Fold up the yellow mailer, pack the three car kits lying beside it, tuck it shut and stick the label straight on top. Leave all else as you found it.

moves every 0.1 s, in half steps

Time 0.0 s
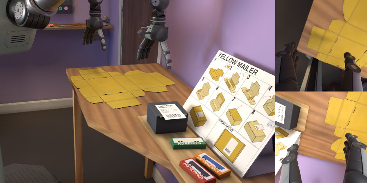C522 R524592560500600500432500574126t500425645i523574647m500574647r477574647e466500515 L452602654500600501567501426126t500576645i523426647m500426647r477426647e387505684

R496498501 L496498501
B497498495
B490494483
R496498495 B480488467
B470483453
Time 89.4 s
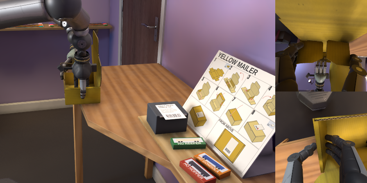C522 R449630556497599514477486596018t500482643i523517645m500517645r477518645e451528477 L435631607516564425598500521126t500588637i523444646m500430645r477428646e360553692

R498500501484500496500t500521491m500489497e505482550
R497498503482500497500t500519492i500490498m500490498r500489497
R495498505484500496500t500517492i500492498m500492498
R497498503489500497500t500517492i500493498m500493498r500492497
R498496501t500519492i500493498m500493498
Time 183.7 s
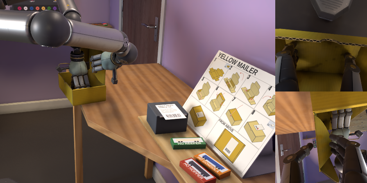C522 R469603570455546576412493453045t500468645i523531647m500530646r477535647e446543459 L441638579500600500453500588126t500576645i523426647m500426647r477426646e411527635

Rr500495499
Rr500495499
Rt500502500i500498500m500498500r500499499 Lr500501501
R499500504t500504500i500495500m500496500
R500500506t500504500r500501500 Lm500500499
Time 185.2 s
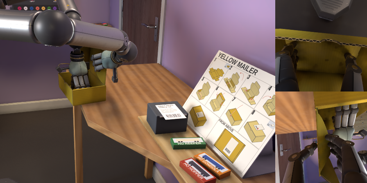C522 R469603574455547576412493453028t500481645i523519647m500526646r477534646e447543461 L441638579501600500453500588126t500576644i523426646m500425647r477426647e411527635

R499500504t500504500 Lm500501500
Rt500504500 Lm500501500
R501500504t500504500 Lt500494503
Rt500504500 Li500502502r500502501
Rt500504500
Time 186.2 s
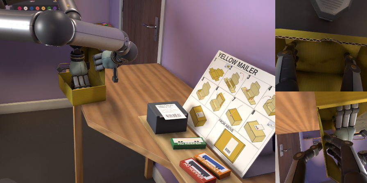C522 R469603575455547576412493453004t500497640i523514645m500518644r477522644e447543462 L441638579500600500453500588126t500576645i523425647m500425646r477426646e411527635

Rt500514493i500486495m500490498r500492499
Ri500485495 Li500503500
Rr500495499 Lr500503501
Rt500515492i500485494m500490497r500494498
Rt500516492i500485494 Lt500494503
Rr500494498
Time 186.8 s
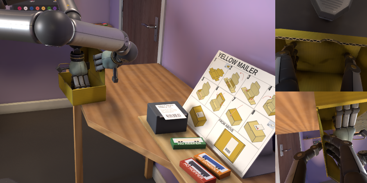C522 R469603574455547576412493453003t500497641i523513646m500517645r477520645e447543462 L441638579501600500453500588126t500576645i523426646m500426647r477426647e411527635

R500498500499500498500i500484494m500490497r500493498
hold
Lt500493502
Rt500516491i500483493m500488496r500492498
Rt500510495i500490496m500493498r500495499
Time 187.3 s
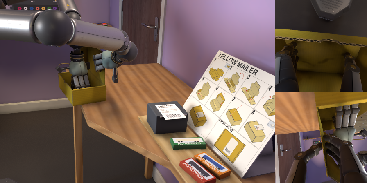C522 R469603574455547576412493453002t500497642i523513646m500517645r477520645e447543462 L441638579501600500453500588126t500576645i523426646m500426647r477426647e411527635

Rt500502500i500498500m500499500r500499500
Rt500499500i500501500m500501500r500501500
Li500503502
Rt500499499i500501499m500501499r500501499
Rr500501499
Rt500496500i500504500m500504500r500504500 Lt500493503
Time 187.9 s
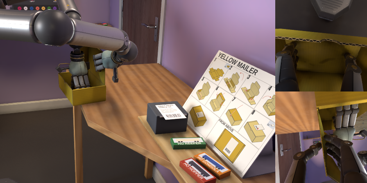C522 R469603574456547576412494453008t500494642i523516646m500519645r477523645e447543462 L441638579501600500453500588126t500576644i523426647m500426647r477426647e411527635

Rt500486501i500508500m500509501r500510501 Lr500503500
Rt500476502i500511500m500515501r500516502
Rt500477501i500509500r500518501
Rt500486501m500507500r500515500 Lm500502501r500503501
Rt500495501m500501500r500510500
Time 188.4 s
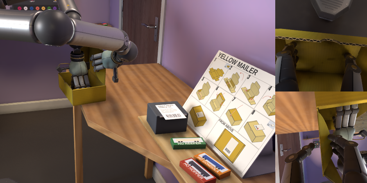C522 R469603574456547576412494453045t500471644i523527647m500534646r477542646e447543462 L441638579500600500453500588126t500576645i523426647m500426647r477426646e411527635

Rr500501500
Rm500498500r500494500 Lm500503501r500503502
R501498496r500491500 Lt500492504
R505498480m500498500r500492500
R512500461
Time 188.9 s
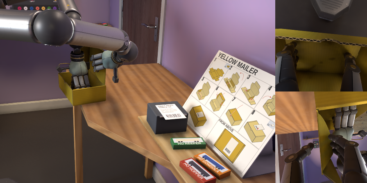C522 R470603573455547576412494453045t500470645i523528647m500533646r477540646e447542460 L441638579500600500453500588126t500576645i523426647m500426647r477426646e411527635

R521500449r500495500 Lt500492503i500503501
R529498438m500499500
R532498433m500498500r500498500
R531498438m500497500
R522500452m500497500r500499500
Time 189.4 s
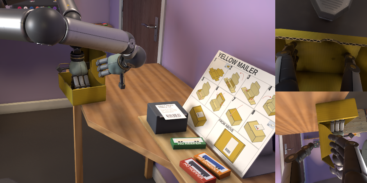C522 R478603555456547576412494453043t500470645i523528647m500531647r477535646e444540455 L441638579500600500453500588126t500576645i523426647m500426647r477426647e411527635

R515500471m500497500r500498500
Rr500497500 Li500503501
R499500498r500497500
Rr500497500
Rr500497500
Rr500497500
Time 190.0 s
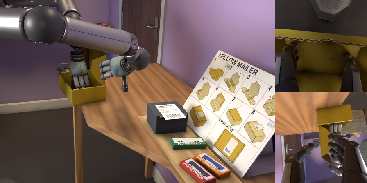C522 R480603551456547576412494453040t500470645i523528647m500528647r477530647e443540454 L441638579500600500453500588126t500576645i523426647m500426647r477426647e411527635

Rr500497500 Lt500492503
R500498506 Lt500492503i500504501
Lt500492502
hold
hold
R502498491494508502500t500497500i500503500m500503500r500502500
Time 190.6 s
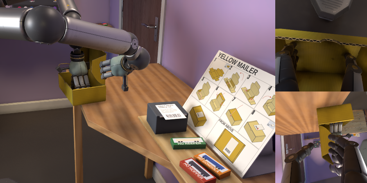C522 R480603552456547576412494453040t500470645i523528647m500528647r477528646e443540455 L441638579501600500453500588126t500576644i523426646m500426646r477426647e411527635

R507496481487518506500t500494500i500506500m500506500r500506500
R512490468479528508500t500491500i500509500m500509500r500509500
R518488460472536510500t500489500i500511500m500511500r500511500 Lt500491504
R519488455470538510500t500488500i500512500m500512500r500512500
R519488455470538510500t500487500i500512500m500512500r500512500 L501514502
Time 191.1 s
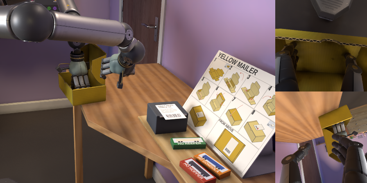C522 R484601543473560575404480481063t500460645i523540647m500540647r477540647e437536446 L441638579501600500453500588126t500576644i523426646m500426646r477426647e411527635

R519488457470540510500t500487500i500512500m500512500r500512500 L521514501501504502500
R521488457470540510500t500487500i500512500m500512500r500512500 L544514500501508502500i500503502
R523488456468538511500t500487500i500511500m500512500r500511500e490472494 L558514499500508500500
R523488456468538511500t500486500i500511500m500511500r500511500e494468502 L560514498500508500500
R520488459470538510500t500488500i500511500m500511500r500511500e498470509 L560514498500510500500
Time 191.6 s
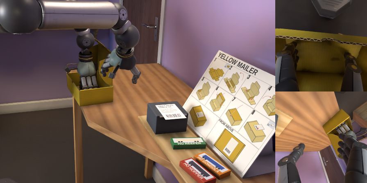C522 R491598530492579561407472524099t500441646i523558647m500558647r477557647e433530442 L452638578500600499458500591126t500576645i523427647m500427647r477426647e413528630

R519490457468540511500t500487500i500512500m500511500r500512500 L560514500502510499500
R521490457468540511500t500489500i500510500m500510500r500510500 L560514498502510499500
R524490458468540511500t500492499i500507499r500507499 L556514499500510500500i500502501
R524490458470540510500m500503500r500503500 L546514500500508500500t500491504m500502501
R522490459470538510500i500501500 L531514500r500502501
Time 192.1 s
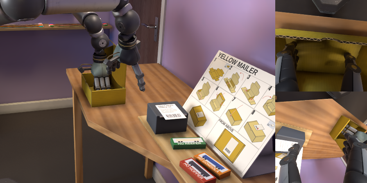C522 R498596517503593537427476564126t500428645i523571647m500571647r477571647e434523447 L466638577499600500467500594126t500576645i523426647m500426647r477426647e416531621

R522488459468540511500 L516514500502502499500
R522488461468540511500 Li500502500m500501500
R522490461468540511500e522462565
R522494461470536510500e519458569
R518492468475530507500e517468562 Lr500502501
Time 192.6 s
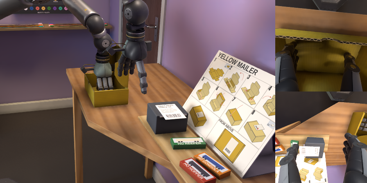C522 R503594505502599510455492589126t500426645i523572647m500572647r477572647e439514462 L469638577500600500467500595126t500575645i523426646m500426646r477426647e416531618

R513494480483522505500e513480548 Lt500491503i500502501
R506496490e508490529
R501498498498502501500 Lm500501501
L501514502
hold
Lt500494502i500501500m500500501r500501500
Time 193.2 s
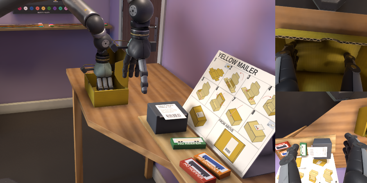C522 R506593501500600500467500595126t500426645i523572647m500572647r477572647e441511467 L469638577500600500467500595126t500575645i523426646m500426647r477426647e416531618

L501506502t500498500i500496498m500496498r500496498
L501494502t500503498i500491495m500491495r500492495
L496470501t500510494i500487492m500490493r500487492e494476502
L488440503t500516489i500487491m500486489r500486490e488456509
L481414507t500517488i500488491m500487490r500487491e482444517
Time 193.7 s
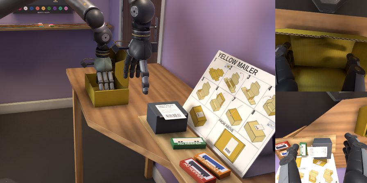C522 R506593501499600500467500595126t500426645i523572647m500572647r477572647e440511467 L468629577500600500467500595126t500584639i523412638m500413638r477412638e415526620

L477404513499502498500t500515489i500490493m500488492r500490493e477440523
L473410524497506497500m500493496e471440539
L469430540496512495500
L467452567494524487500
L460474590491532482500
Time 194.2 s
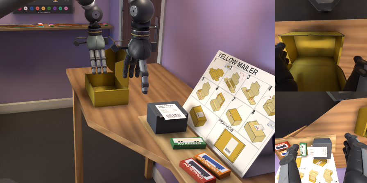C522 R506593501500600500467500595126t500426645i523572647m500572647r477572647e440511467 L461611588508600496481505598126t500596630i523405633m500404633r477405633e405511635

L457482599488536478500
L457484599488536478500e417490622
L456484597490536480500e408496612
L456484595490536480500e399508609
L455488593490538478500
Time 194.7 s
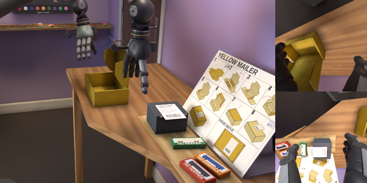C522 R506593501500600500467500595126t500426645i523572647m500572647r477572647e440511467 L450607612522596482513515598126t500596630i523405633m500404633r477405633e380508669

L453490592489540476500e383554604
L448496589487544475500e375574596
L446500583486546473500e371586581
L443504580486548471500e372588562
L443506578486550471500e383584542
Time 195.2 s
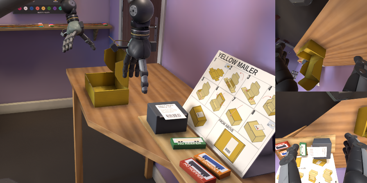C522 R506593501500600500467500594126t500426645i523572647m500572647r477572647e440511467 L437606634532585459556518581126t500597630i523405633m500404633r477405633e345528693

R498500499 L442504576485552469500
L442506576485552469500
L445506573488550470500
L447504571488548470500
L459502555489538476500
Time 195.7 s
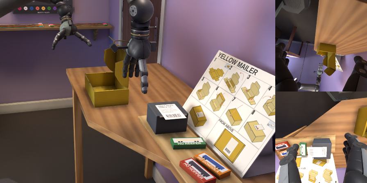C522 R506593501500600500467500595126t500426645i523572647m500572647r477572647e440511467 L422607654529569433590505544126t500597630i523405633m500404633r477405633e324541697

L473502537493528483500
L486500516498516492500
hold
L497498497500500500500
hold
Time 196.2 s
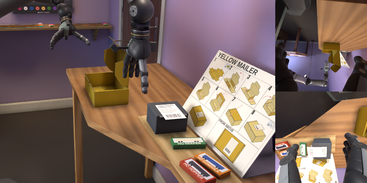C522 R506593501500600500467500595126t500426645i523572647m500572647r477572647e440511467 L418608659525564427595500532126t500597630i523405633m500404633r477405633e324542697

hold
hold
B504493500
L499498498 B511482500
B519470500
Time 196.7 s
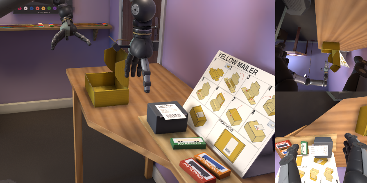C522 R508592500500600500467501594126t500426645i523572647m500572647r477572647e443511465 L420608658525564427595500532126t500597630i523405633m500404633r477405633e327542694

B526460500
B530453500
B531450500
B530450500
B527456500
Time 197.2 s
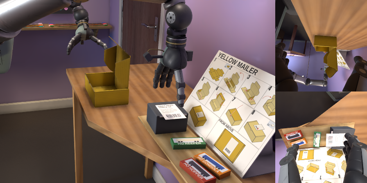C522 R534593478500600500467500594126t500426645i523572647m500572647r477572647e466511446 L446608636525564427595500532126t500597630i523405633m500404633r477405633e350542675

B522465500
B515475500
B508487500
hold
hold
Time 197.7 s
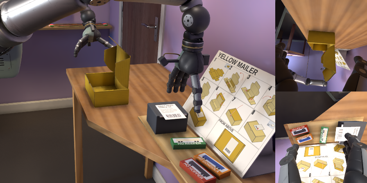C522 R543593471499600500467500595126t500426645i523572647m500572647r477572647e477510437 L455607629524564428595500532126t500597630i523405633m500404633r477405633e360542667

hold
hold
hold
hold
hold
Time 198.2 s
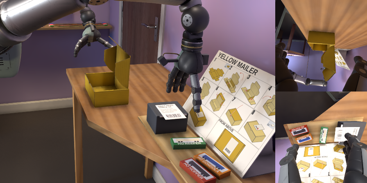C522 R542593471499600500467500595126t500426645i523572647m500572647r477572647e477511437 L454608629524564427595500532126t500597630i523405633m500404633r477405633e361542667

hold
hold
R501500496 L499500498
R514514484500496500500 L501514489
R528528467500490500500 L504530478
